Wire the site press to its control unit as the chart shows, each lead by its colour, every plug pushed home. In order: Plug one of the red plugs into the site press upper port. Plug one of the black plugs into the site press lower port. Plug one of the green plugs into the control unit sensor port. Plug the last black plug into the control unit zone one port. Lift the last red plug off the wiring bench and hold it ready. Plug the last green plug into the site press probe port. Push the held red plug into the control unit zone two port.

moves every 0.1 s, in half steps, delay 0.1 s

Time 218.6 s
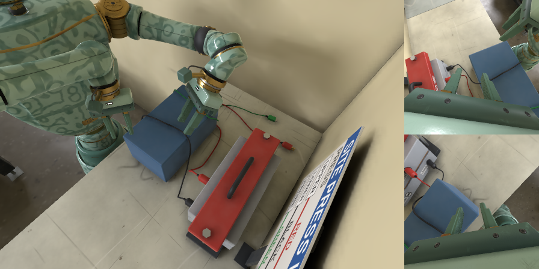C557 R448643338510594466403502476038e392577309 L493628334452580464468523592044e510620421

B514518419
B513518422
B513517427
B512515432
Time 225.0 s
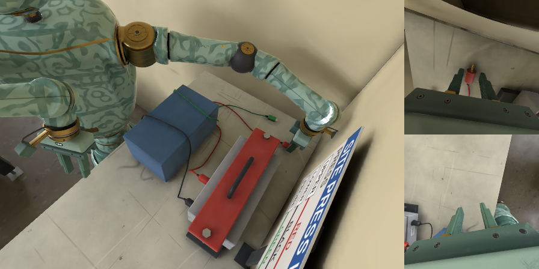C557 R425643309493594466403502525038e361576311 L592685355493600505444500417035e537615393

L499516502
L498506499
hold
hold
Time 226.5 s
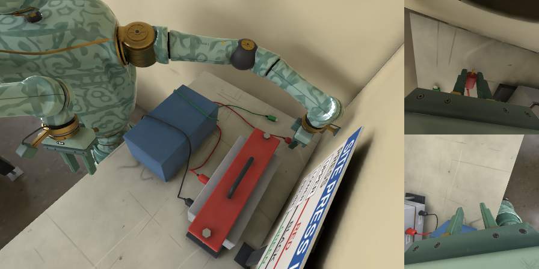C557 R431641310506595470402511516038e358579309 L591678356493600504444500417022e538613396

R546484513511478474500 L447396515494508510500
R545484515509478473500 L429406513493510512500
R544482512508476472500 L417414513493510512500e492498560
R544482512508476472500 L410420509495510513500e491504550
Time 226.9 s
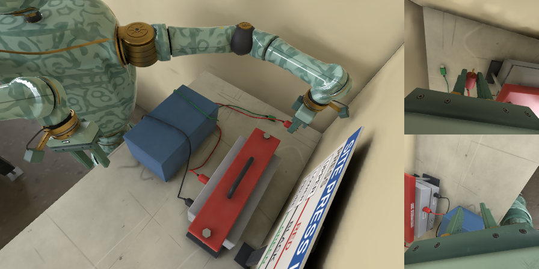C557 R440638313528594480404528501038e355585306 L581656359489599500439493421022e537608410

R544482512508478472500 L405424504495510513500e491502539
R546480513508478472500 L401432490493510512500e492492528
R545482515506478471500 L396444475492510514500e493480519
R543482514506478471500 L396458456492510514500e498480503
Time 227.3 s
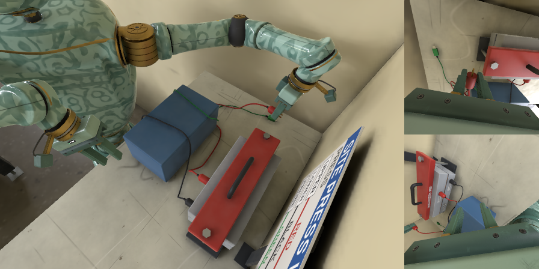C557 R450635315548587491413547488038e354593303 L562641359482598496435485426022e535608419

R542480511504478470500 L396470440492510514500
R544480512504480470500 L397478431490510513500
R544480512504480470500 L398484429490510513500
R543480514502480469500 L396492433491510511500
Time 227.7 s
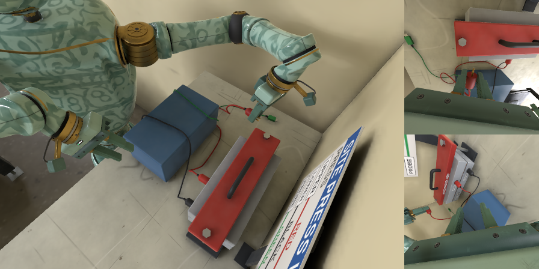C557 R459631318566575503427564477038e353602302 L541633348474596492431476432022e535606417

R543482514502482469500 L392496435491510511500
R543484514501484471500 L390500439488510512500
R541488513501486475500 L389504443488510512500
R537496513500490484500 L387506447488510512500
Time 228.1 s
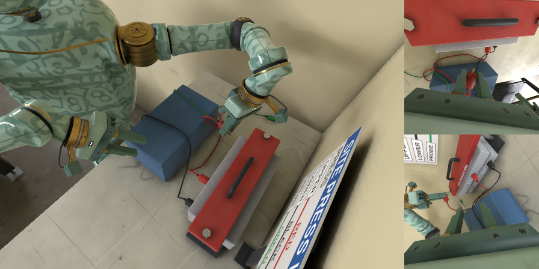C557 R469627320580558514448579469038e357613302 L517633334466593487428466440022e537606407

R533506511 L389508448489508510500
R526510506 L398508453489508510500
R520512505 L410506460489508510500
L426504468493506508500
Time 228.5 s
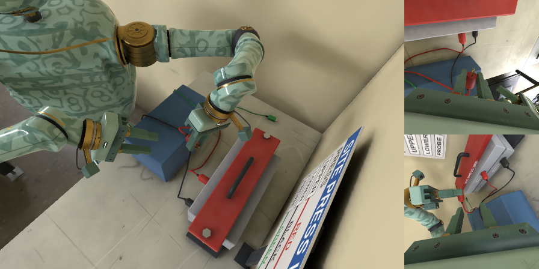C557 R475628322582554517453582467038e361615303 L498634325461591484427459446022e538608399

L443502475495502504500
R499498502 L467502485
L487500495499500502500
hold
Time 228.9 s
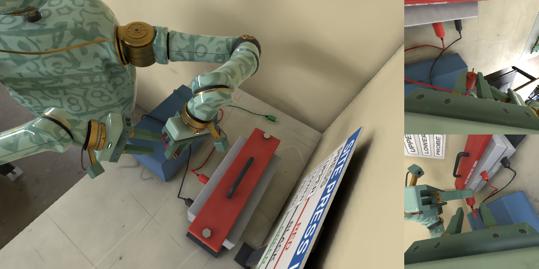C557 R477629322582554517453582467038e362616304 L486635319458589482427455449022e537609392

L499498502
hold
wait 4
R498500499
hold
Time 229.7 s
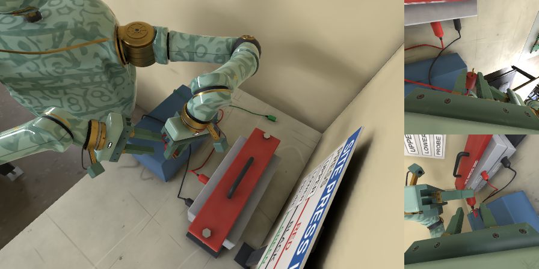C557 R477629322582554517453582467038e362616304 L486635319458589482427455449022e537609392

hold
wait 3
R520510502502502497500
R539522505504502493500e530534513
R543526507
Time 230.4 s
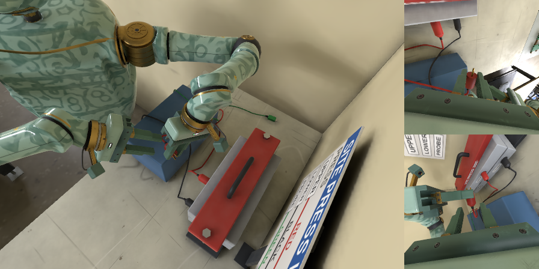C557 R479630323583553517454583468038e365619305 L486635319458589482427455449022e537609392

R534520506
R519510504
hold
hold
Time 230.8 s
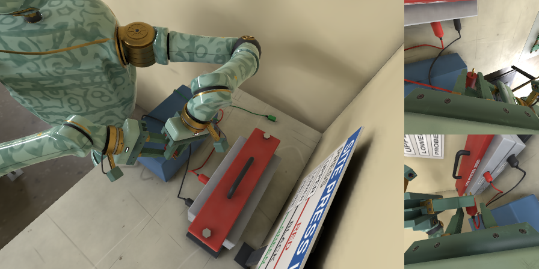C557 R485634323584552517455584469038e369621307 L486635319457589482427455449022e537609392

R499500502500500500462
hold
hold
hold
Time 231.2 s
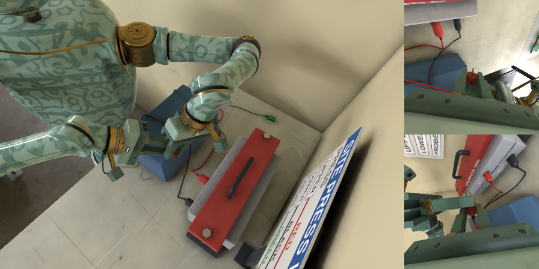C557 R485634323584552517455584469022e369621307 L486635319457589482427455449022e537609392

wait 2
B502498503
B506492511
R498498499 B512484524
B518476535
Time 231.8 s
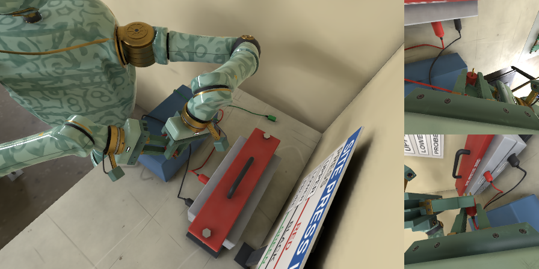C557 R486634324584552518455584468022e369621305 L486635320458589481427454448022e537609392

B522471543
B524469547
B524469546
B521472541
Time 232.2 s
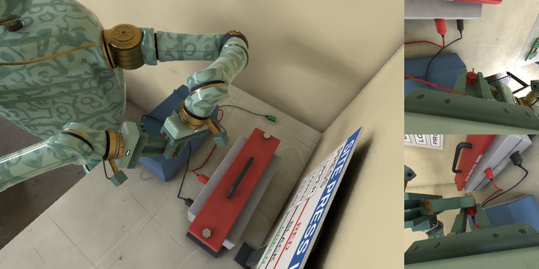C557 R485634324581552528459584464022e372621292 L486635320460589477434455440022e528609398

B516478532
B510487519
hold
hold
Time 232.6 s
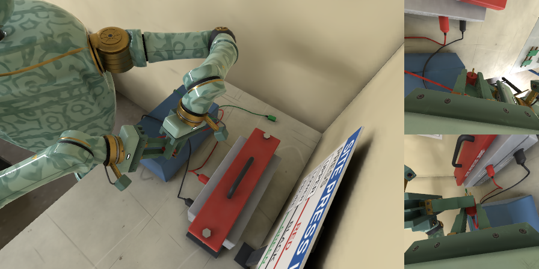C557 R484634323578552536463584460022e375621282 L486635320463589473440455434022e520609402

hold
hold
hold
hold
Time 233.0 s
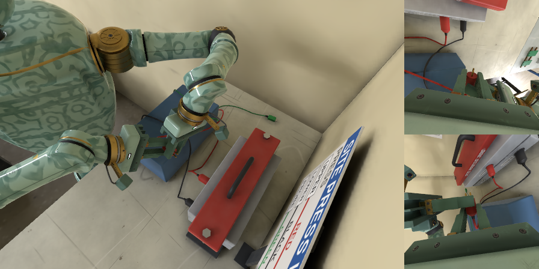C557 R484634324578552536463584460022e375621282 L486635320463589473440455434022e520609402

hold
L499498502500500500522
hold
hold
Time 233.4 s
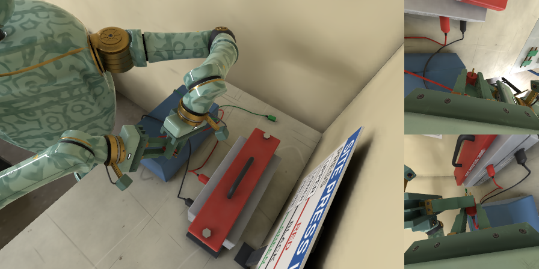C557 R484634324578552536463584460022e375621282 L486635320462589473440455434037e520609402

hold
hold
hold
L504488505
L518460513
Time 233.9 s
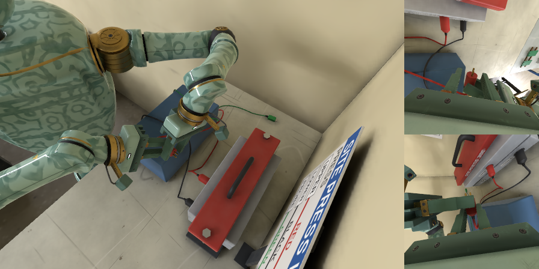C557 R484634324578552536463584460022e375621282 L486635320462589473440455434044e520609402

L537456527501498498500
L563492542503496495500
L582538554505496491497
L589568562509492489500
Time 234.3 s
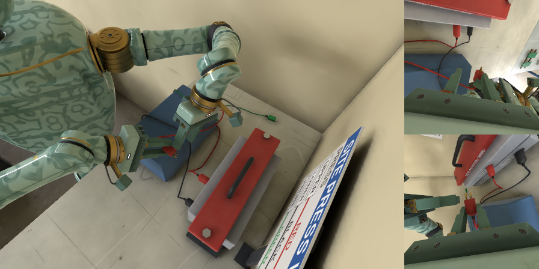C557 R484634324578552536463584460022e375621282 L496631327465590473440457433044e519608407

L587574568511490486500
L585566579510488483500
L587554585510488483500
L590548587510490483500e473490554
